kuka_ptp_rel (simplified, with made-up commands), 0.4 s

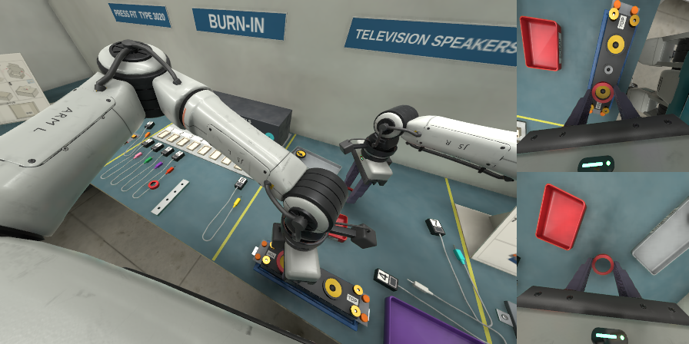R joints 91 26 -103 74 -86 79 -55, 551 -157 37, 0 0 -100, 98 22 0, 50. L joints 99 10 -104 121 -89 75 32, 278 -5 62, 0 0 -100, -98 -22 0, 50. Torso joints 331. Base. Camera 145 24 499, 64 21 -74, 31 -95 0

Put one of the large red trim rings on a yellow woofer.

R: PTP_REL {A1 3.79, A2 0.55, A3 1.97, A4 0.83, A5 2.10, A6 4.41, A7 0.05}
R: GRIP(44.6)
L: GRIP(44.6)
